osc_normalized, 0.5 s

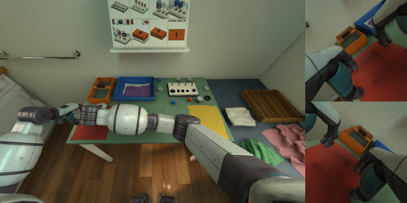R 538 317 44, 1 -1 -100, 99 16 1, 56, tips 21 20 153, 30 96 155, 6 96 155. L 537 486 46, 1 0 -100, -99 15 -1, 56, tips 21 -20 153, 30 -96 155, 6 -96 155. Base. Head 0 52. Camera 170 0 693, 61 0 -79, 0 -100 0

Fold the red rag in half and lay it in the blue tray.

[0.002, 0.001, -0.054, -0.005, -0.004, -0.002, 0.06, 0.000, 0.000, 0.000, 0.000, 0.000, 0.000, 0.000, 0.000, 0.000, -0.003, 0.002, -0.053, 0.000, 0.000, 0.000, 0.06, 0.000, 0.000, 0.000, 0.000, 0.000, 0.000, 0.000, 0.000, 0.000, 0.000, 0.000, 0.000, 0.000, 0.000]
